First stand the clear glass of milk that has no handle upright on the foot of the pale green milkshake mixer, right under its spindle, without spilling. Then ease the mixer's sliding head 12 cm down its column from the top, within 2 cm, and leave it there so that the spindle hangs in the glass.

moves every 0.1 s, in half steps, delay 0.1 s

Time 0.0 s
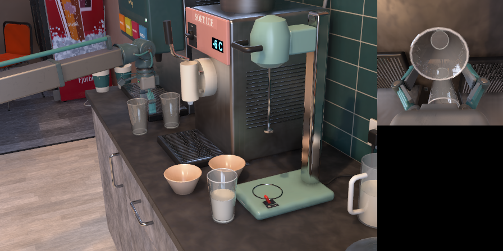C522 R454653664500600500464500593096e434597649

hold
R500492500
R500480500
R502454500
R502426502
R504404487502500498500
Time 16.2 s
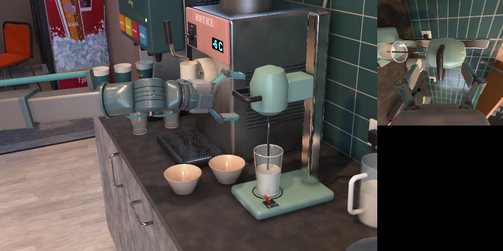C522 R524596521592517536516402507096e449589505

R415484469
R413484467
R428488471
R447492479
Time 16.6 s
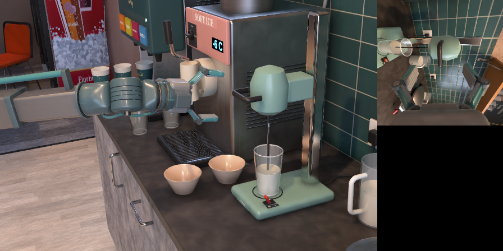C522 R511593516592517536516402506096e436587501

R471494487
hold
hold
hold
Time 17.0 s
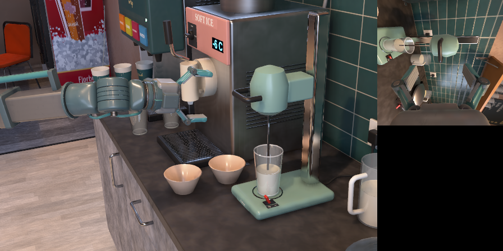C522 R506592514592517536516402506096e430586499

hold
hold
hold
hold
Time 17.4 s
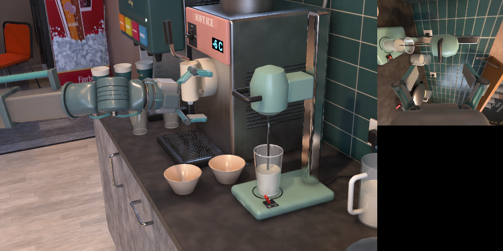C522 R506592514592517536516402506096e430586499

hold
hold
hold
hold
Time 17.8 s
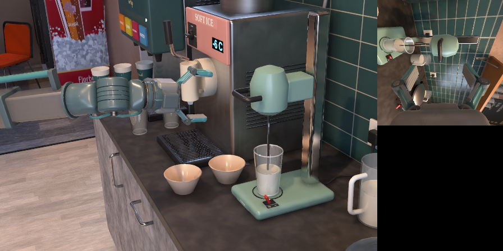C522 R506592514592517536516402506096e430586499

done
